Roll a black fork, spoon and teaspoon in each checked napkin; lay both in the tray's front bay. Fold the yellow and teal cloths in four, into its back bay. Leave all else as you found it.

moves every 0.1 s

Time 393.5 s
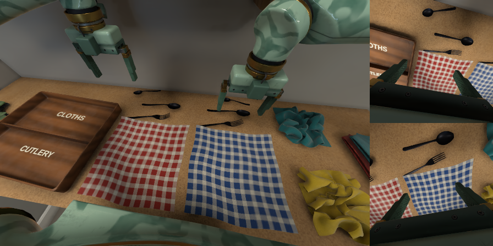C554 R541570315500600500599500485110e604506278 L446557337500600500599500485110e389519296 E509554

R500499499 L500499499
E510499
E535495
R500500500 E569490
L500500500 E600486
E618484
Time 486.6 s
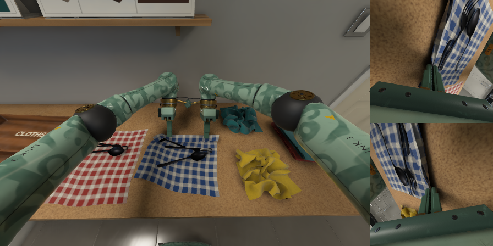C545 R524607334500584446500554584002e564544305 L484606334500584446501446416002e445553303 E500546

R501492505501500501515 L502494500501500499515
R500489507503500500500e501498500 L502490504503500500500
R499488508504500500500e501499500 L500488507504500500500
R500488509505501500500e502497500 L500487509505500500500
R501488509506501500503 L500488509505500500503
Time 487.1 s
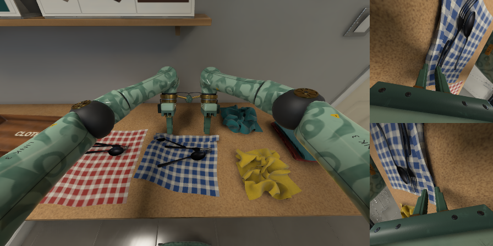C545 R524602338499587450500550587017e564543305 L484602337500586450500450414017e445550304 E500546

R500488506509500500500 L500488507509500500500
R500489502512500500500 L500489503512500500500
R499490500515500500500 L498490500515500500500
R498491498516500500500 L497492498516500500500
R498491496515500500500 L496493496515500499500
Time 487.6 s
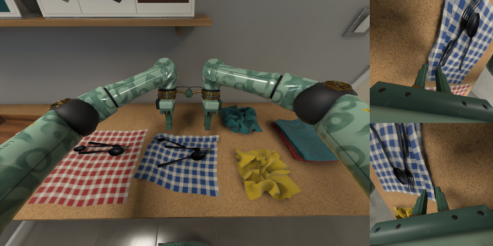C545 R524597340499595468500532595020e575538304 L484597339500595467500467405020e433549304 E500546

R498492493514500500500 L496493493514500499500
R498493492513500500500 L496494492513500500500e477507495
R498494492511500500500 L497495492511500500500
R499497495507500500500 L498497495506500500500
hold
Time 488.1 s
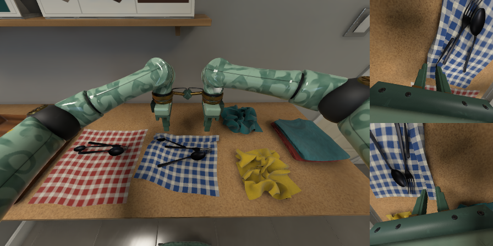C545 R523594336500600491500509600020e585535302 L482594336501600491500491400020e422551301 E500546

L500500499
hold
hold
hold
R498501493501500500496 L495500494501500500496
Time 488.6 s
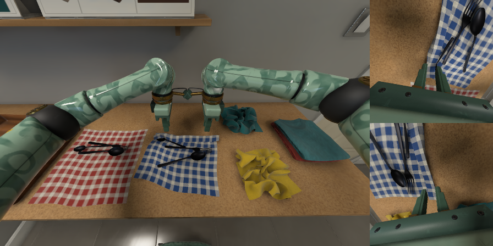C545 R523594336500600492500508600019e585535302 L482594336500600491500491400018e422551301 E500546

R495503487 L489501488502500500500
R493504484502500500495 L486503485503500500495
R493506485503500500500 L486505485503500500500
R494509486503501500497 L488506487503500500497
R495511487503501500500 L489508488503500500500
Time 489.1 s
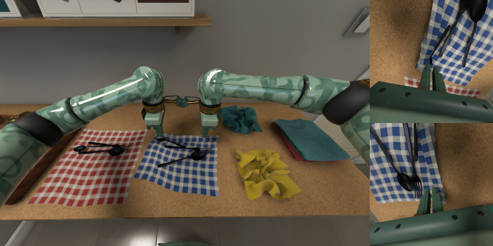C545 R520598329500600496500504600006e586536302 L475596329500600497500497400007e412554298 E500546

R495512490503500500497 L491509490503500501497
R496512494503500500500 L493510493503500501500
R498513496 L496511496
R499515497 L498512497
R499516498 L499513498
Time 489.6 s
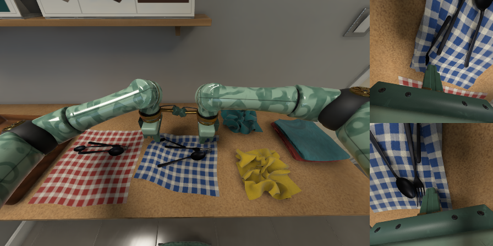C545 R518605326500600500500500600000e586540302 L472602326500600500500500400000e408558295 E500546

R499514499 L500512498
R500509499 L500508499
hold
hold
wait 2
R500499503 L500499503
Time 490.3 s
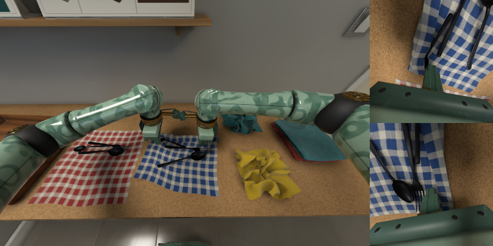C545 R518608326500600500500500600000e586542302 L472605326500600500500500400000e408560294 E500546

R500499506 L501499507
R500499507 L501499510
R500500508 L501500510e506504501
R500500508 L501500511
R500500509 L502500511
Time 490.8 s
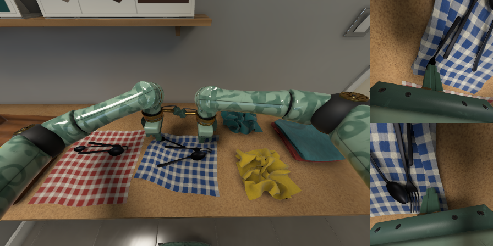C545 R518608330500600499500501600000e585543302 L473605331500600500500500400000e411561295 E500546

R501499509 L502499511
R501499510501499499500 L502499511501500499500
R501499510 L502500512
R500499510 L502501512
R501500511 L503501512
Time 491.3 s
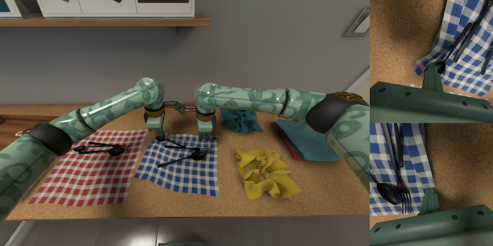C545 R519608335501600500499500600000e582543303 L474606337500600500500500400000e415562296 E500546

R501500511 L504502512
R501499511 L504504512
R501499512 L503505512
R501499512 L503504513
R501500511 L503504514
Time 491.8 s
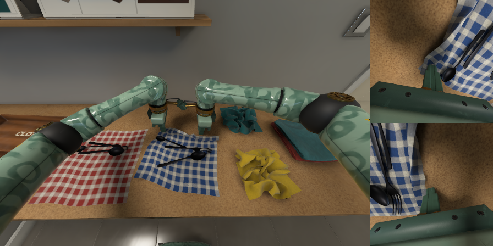C545 R519608342501600500499500600000e580544303 L475608344500600500500500400000e420562298 E500546

R500500511 L505502514
R501499510 L505499515
R501499510 L505499515
R501500510 L504499515
R500500509 L503499515
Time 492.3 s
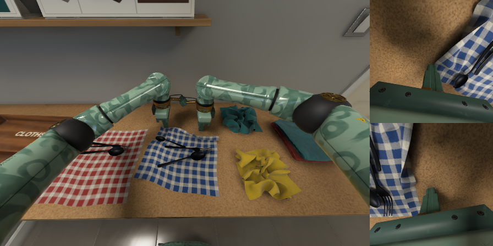C545 R519608347500600500499500600000e577545304 L478608352500600500500500400000e428561300 E500546

R500499508 L503499513
R500499507 L504499510
R501499506 L503498508
R501496505 L502496506
R501493504 L502493505
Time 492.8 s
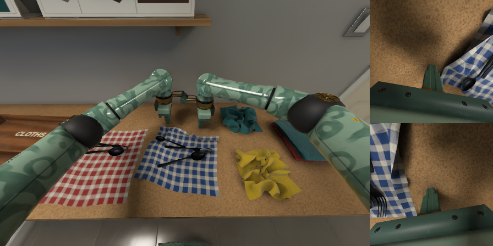C545 R520608351500600500499500600000e574545304 L479608357500600500500500400000e433559301 E500546

R500490504 L502490504
R500489504 L502488504
R501487503 L501487503
R501486502 L501486502
R501486502 L501486501
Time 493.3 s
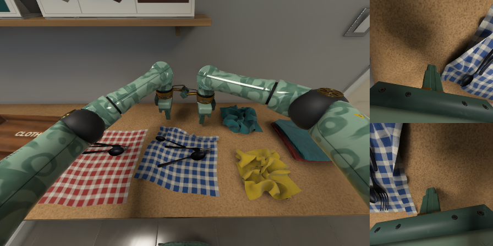C545 R520603353500600500499500600000e574542305 L480603359500600500500500400000e436555302 E500546

R500487501 L501488501
L500492500
R500497500
hold
R500499499
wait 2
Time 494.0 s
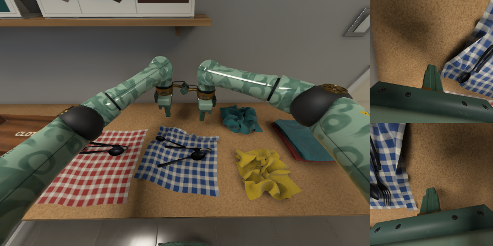C545 R520599354500600500499500600000e573540305 L480599360500600500500500400000e436553303 E500546

R502498499500501500510 L501499490500503500507
R505496498500502500521 L501498480500507500509
R506495496 L501498473500509500500
R507496493500502501534 L501498471500510500504
R507497491500502501500 L501499470499511500500
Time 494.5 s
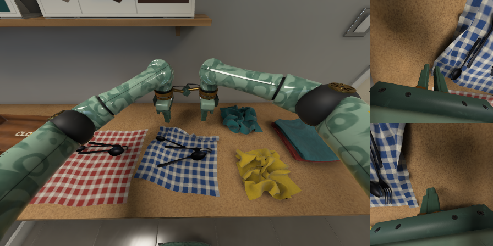C545 R522597352500600500502500600000e577539304 L481598350501600501489501401012e428556302 E500546

R507497489500503500540 L501499469499511501505e485507496
R506498487500503500520 L502499470499511501500
R506499486500503500520 L502500472499511500500
R505500483499503500500 L502503475499510500500
R504501480499504500510 L502507477500509500500
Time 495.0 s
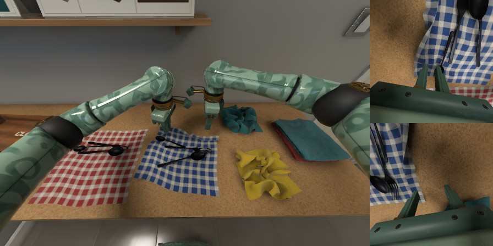C545 R525597346500600500507500600060e584538302 L482598337500600500472500404017e421559299 E500546

R503503477500505500500e514495495 L502510481500508500500
R503504477500505500500 L502512484499506500500
R502502485 L501509490499504500500
hold
hold
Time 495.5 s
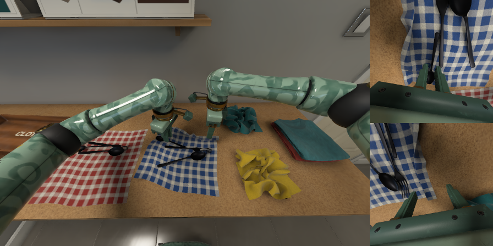C545 R527598337500600500514500599070e589536301 L482603329500600500461500408017e419563297 E500546

hold
hold
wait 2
L500502500500499500500
L500506499
L500508499500498500500
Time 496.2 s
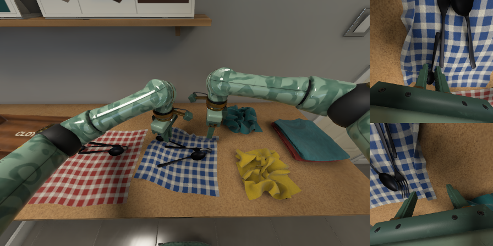C545 R527598337500600500513500599070e589536301 L482604330500600500462500408017e419564297 E500546

L500507499501498500500
L500507499501498500500
L500507499
L500504499500499500500
hold
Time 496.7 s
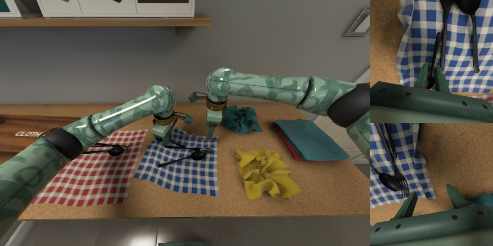C545 R527598337500600500513500599070e589536301 L482608329500600500464500407017e419566296 E500546

hold
L500499500500500500495
hold
L500499499500500500497
hold
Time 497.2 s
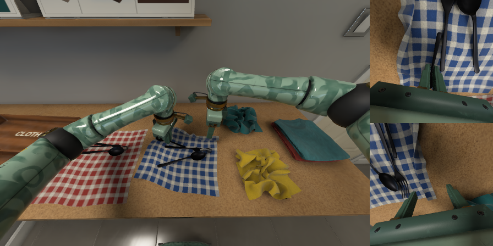C545 R527598337500600500513500599070e589536301 L482608329500600500465500406008e419566296 E500546

L500500500500500500497
L500500500
hold
hold
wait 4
L500494499500499500500
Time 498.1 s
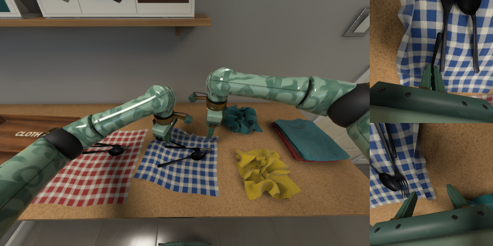C545 R527598337500600500513500599070e589536301 L482608329500600500465500406005e419566296 E500546

L500488498500498501500
L501486497500497501500
L502489495500496500500
L502493492500495500500
L503497489500493500500
